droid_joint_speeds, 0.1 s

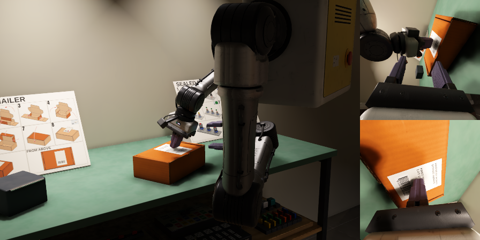R joints 75 31 -108 116 43 -74 5, 452 -88 96, 37 2 -93, 93 4 37, 0. L joints 3 0 -77 107 -80 -84 -19, 304 -96 143, 99 8 -8, -8 0 -100, 60. Torso joints 401. Base. Camera -285 900 442, 57 -79 -21, -81 -58 -2

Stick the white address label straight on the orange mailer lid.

[-0.08, -0.03, -0.07, 0.03, -0.14, -0.01, 0.11, 1.00, 0.01, 0.00, 0.01, -0.01, 0.01, 0.01, 0.01, 0.36, 0.003, 0.000, 0.000, 0.00]
